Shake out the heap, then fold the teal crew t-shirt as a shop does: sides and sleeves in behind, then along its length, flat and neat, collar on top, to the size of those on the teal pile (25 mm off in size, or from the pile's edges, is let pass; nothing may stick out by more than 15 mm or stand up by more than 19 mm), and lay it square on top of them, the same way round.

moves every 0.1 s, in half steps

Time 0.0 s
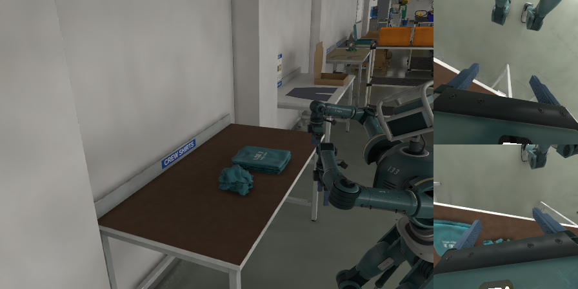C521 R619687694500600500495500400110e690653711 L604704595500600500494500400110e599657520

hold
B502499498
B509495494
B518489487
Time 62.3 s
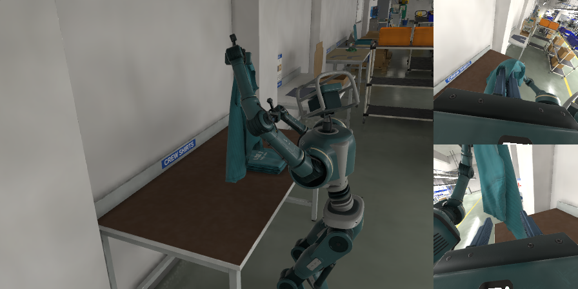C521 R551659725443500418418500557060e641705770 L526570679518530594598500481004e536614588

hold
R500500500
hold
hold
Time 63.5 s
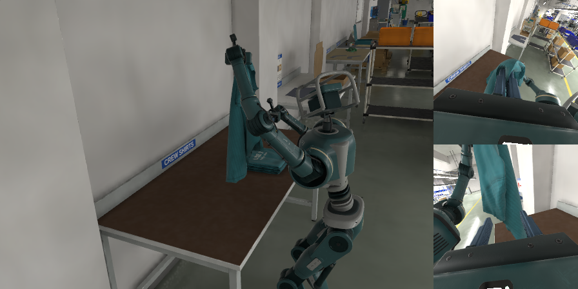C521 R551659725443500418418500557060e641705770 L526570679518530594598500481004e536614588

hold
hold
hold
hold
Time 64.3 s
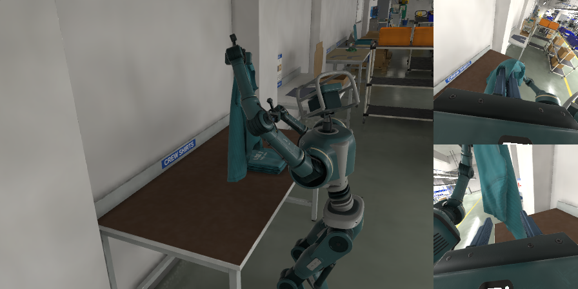C521 R551659725443500418418500557060e641705770 L526570679518530594598500481004e536614588

hold
hold
hold
hold
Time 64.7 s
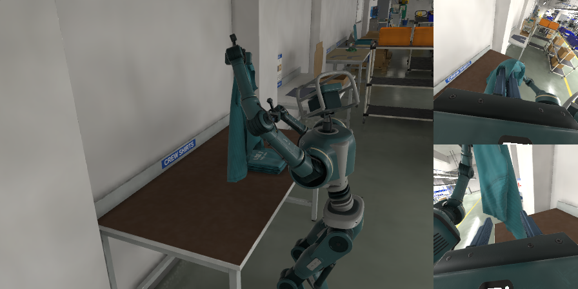C521 R551659725443500418418500557060e641705770 L526570679518530594598500481004e536614588

hold
hold
hold
hold
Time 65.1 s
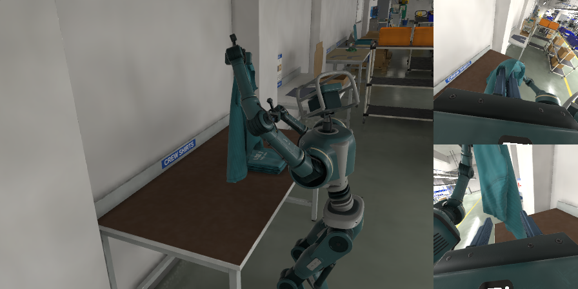C521 R551659725443500418418500557060e641705770 L526570679518530594598500481004e536614588

hold
hold
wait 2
R488484492500490500497
R475468486500480500500
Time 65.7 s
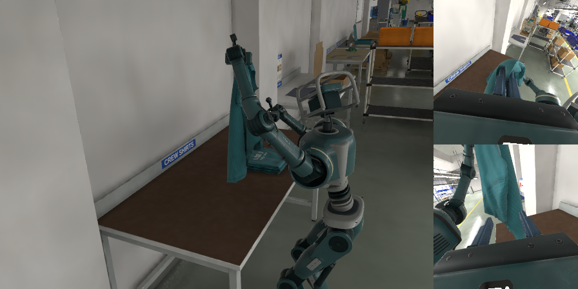C521 R550657724447500415415500553057e639705771 L526570679518530594598500481004e536614588

R468460482500476500497
R469462480500476500494
R471460480500476500500
R470460482500476500500
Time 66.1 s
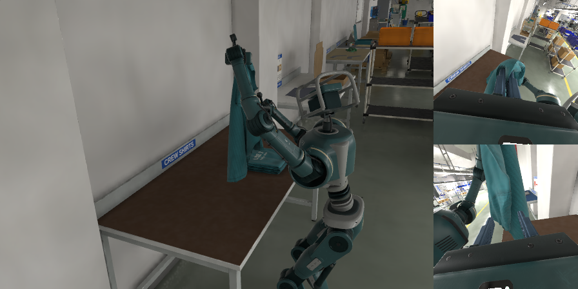C521 R543648719464500407407500536051e620700770 L526570679518530594598500481004e536614588

R470460482500476500500
R470462482500476500495
R470460482500476500500
R472462483500478500500
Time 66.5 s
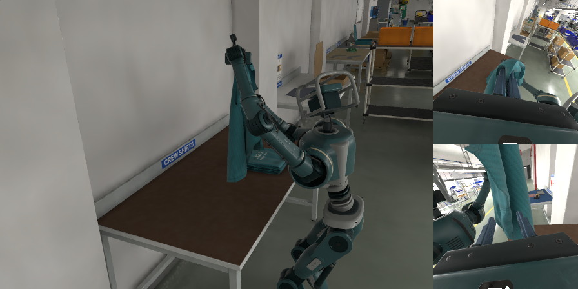C521 R536640716481500402402500519046e602692766 L526570679518530594598500481004e536614588

R483476488500486500500
hold
hold
hold
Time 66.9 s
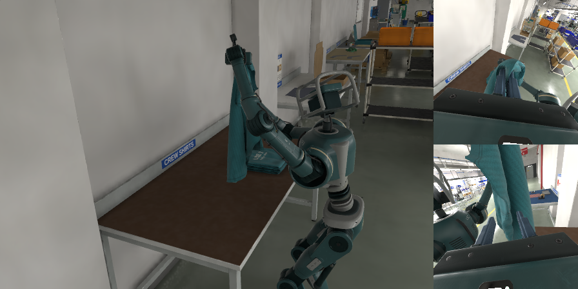C521 R535638715486500401401500514046e597689763 L526570679518530594598500481004e536614588

hold
hold
hold
hold
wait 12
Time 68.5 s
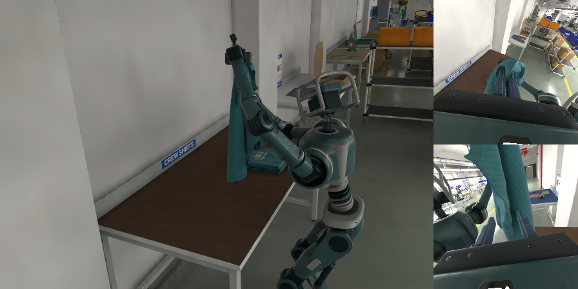C521 R535638715485500401401500515046e597689763 L526570679518530594598500481004e536614588

R498500487
R494500473
R492500466
R491500468
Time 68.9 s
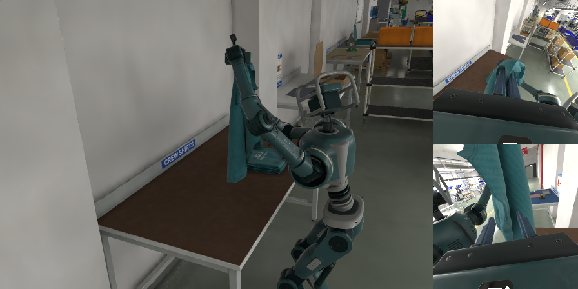C521 R534638709485500401401500515046e596690762 L526570679518530594598500481004e536614588

R493500468
R493500470
R496500480
hold
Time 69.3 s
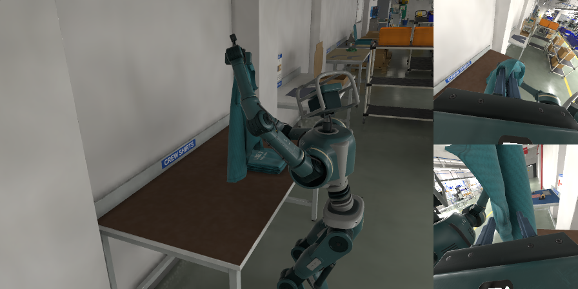C521 R532638704485500401401500515046e594690761 L526570679518530594598500481004e536614588

hold
R499500502500500500485
hold
hold
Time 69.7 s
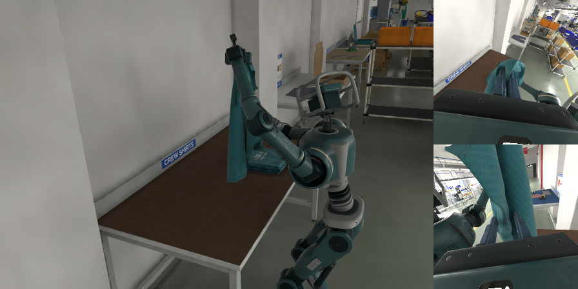C521 R532638704485500401401500515031e594690761 L526570679518530594598500481004e536614588

hold
R500500500500500500484
hold
hold
